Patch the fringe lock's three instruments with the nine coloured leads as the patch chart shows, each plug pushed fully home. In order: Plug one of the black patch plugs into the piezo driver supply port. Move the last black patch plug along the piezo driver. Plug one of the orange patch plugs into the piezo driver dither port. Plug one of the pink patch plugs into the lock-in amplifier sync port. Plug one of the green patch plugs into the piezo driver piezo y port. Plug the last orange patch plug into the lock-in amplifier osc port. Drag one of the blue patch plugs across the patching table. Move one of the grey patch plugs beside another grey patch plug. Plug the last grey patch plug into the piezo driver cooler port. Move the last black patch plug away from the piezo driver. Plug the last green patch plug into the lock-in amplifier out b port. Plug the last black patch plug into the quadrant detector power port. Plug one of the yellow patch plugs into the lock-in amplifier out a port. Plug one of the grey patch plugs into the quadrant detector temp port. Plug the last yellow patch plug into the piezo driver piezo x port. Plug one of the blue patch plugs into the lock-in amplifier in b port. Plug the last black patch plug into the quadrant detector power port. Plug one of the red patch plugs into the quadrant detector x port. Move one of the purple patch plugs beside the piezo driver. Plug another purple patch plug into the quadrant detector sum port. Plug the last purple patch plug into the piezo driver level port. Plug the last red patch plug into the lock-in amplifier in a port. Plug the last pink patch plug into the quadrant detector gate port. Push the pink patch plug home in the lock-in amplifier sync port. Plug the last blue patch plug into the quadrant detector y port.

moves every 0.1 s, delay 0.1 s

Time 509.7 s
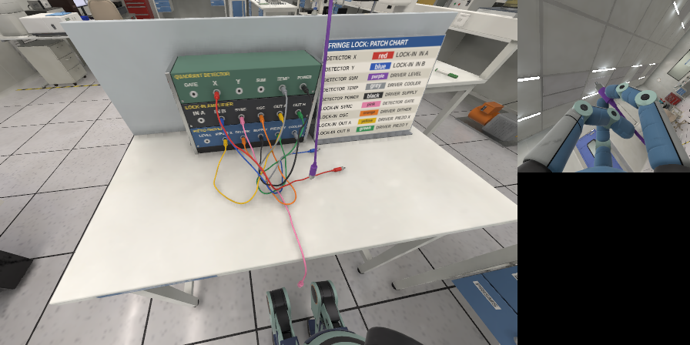C549 R514427318475431568476572565019t500528601i511505645m488505645e585513223 E491549

hold
hold
hold
hold
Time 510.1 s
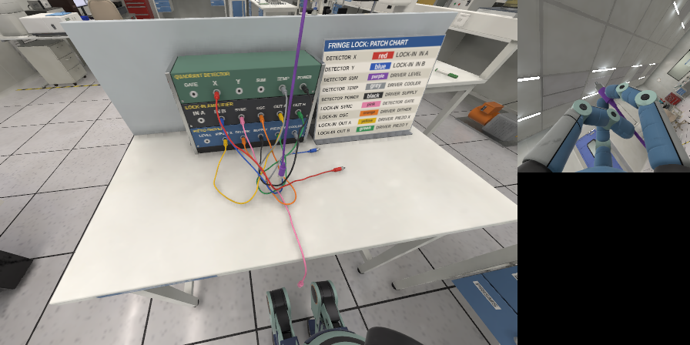C549 R514427318475431568476572565019t500528602i511505645m488505645e585513223 E491549

hold
hold
hold
hold
